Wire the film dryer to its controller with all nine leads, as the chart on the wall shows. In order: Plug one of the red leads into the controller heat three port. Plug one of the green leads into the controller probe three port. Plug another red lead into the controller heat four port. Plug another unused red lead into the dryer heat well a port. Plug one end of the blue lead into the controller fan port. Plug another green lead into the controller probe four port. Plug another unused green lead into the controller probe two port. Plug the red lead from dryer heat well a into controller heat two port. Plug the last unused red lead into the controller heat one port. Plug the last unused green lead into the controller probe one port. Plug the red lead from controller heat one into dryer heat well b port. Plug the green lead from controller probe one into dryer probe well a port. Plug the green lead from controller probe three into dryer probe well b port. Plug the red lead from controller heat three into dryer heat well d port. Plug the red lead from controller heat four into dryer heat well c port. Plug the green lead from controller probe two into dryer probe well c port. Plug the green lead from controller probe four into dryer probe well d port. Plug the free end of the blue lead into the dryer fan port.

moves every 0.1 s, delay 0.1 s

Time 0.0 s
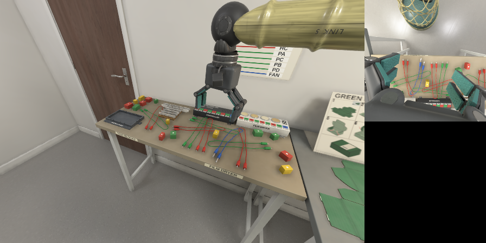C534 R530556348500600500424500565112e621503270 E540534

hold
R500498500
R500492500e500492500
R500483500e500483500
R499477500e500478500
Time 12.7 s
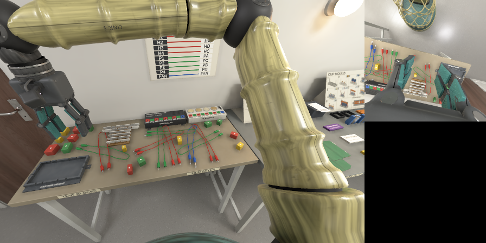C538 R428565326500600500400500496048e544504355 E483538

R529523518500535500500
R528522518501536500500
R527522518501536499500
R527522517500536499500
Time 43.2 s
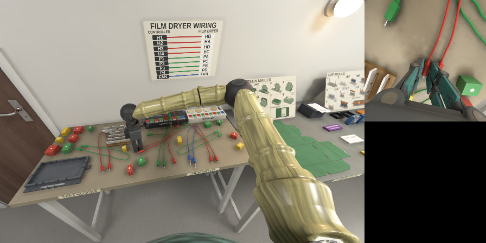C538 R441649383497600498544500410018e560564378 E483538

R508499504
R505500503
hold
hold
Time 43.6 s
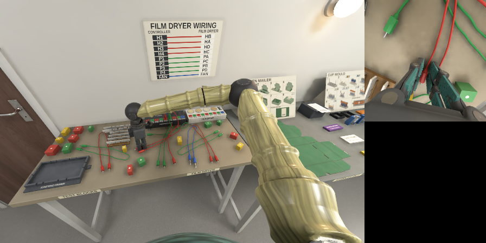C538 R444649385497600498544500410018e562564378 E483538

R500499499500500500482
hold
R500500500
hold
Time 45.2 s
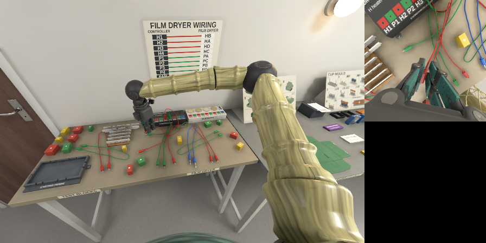C538 R461620394514597519578501437013e571543373 E483538

R528492516521484484500e502476492
R528494516522484486500e506480492
R528496516523484488500e511483492
R528497515524484489500
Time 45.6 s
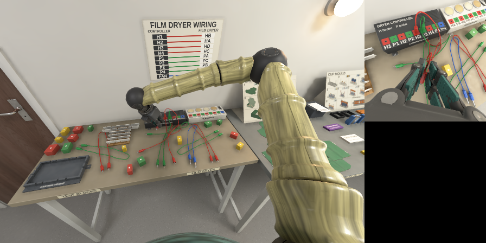C538 R471617400524584548590500455013e572535370 E483538

R527499515524484491500
R527500516525484492500
R526500518526485494500
R525501520526485495500
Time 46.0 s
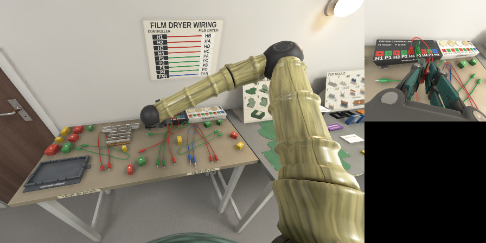C538 R484616408516554583598500481013e582530366 E483538

R522503524527489496500
R516505528529493497500
R505509536528496497500
R495514541525498498500
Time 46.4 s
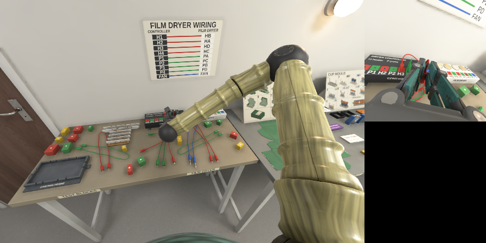C538 R491618421507516598600500493013e582535368 E483538

R492517541516500499500
R492518536
R495514526
R496512517
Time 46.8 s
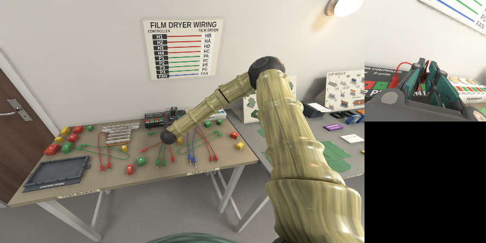C538 R489624435508502600600500492013e574542372 E483538

R497509511
R498506506
R499503502
hold
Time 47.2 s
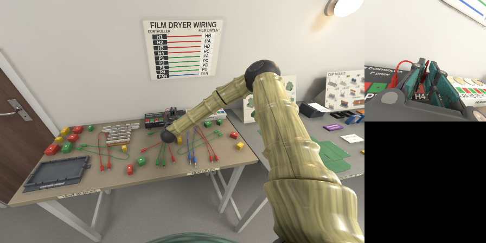C538 R488627439507502600600500493013e573545373 E483538

hold
R500500500
hold
R500500500
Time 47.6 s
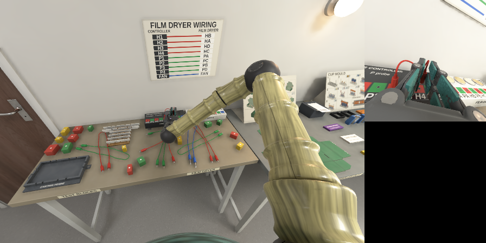C538 R488627439507503600600500493013e573545373 E483538

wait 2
R500504500
R500508500
R500508500
R500506500
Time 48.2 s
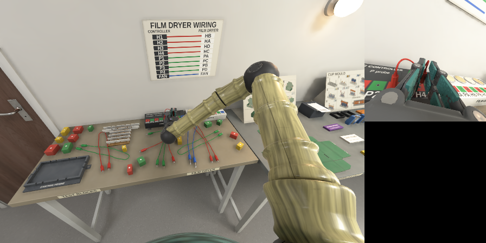C538 R488629439507503600600500493013e572546374 E483538

R500506499e496502501
R500508499
R500510500
R500509500
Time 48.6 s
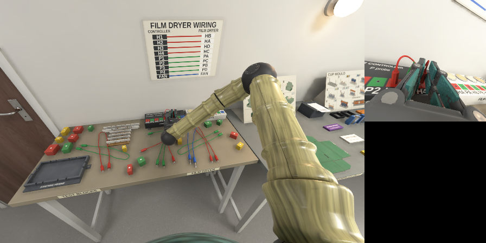C538 R488631439507502600600500493013e571548374 E483538

R500510500
R500512500
R500509500
hold
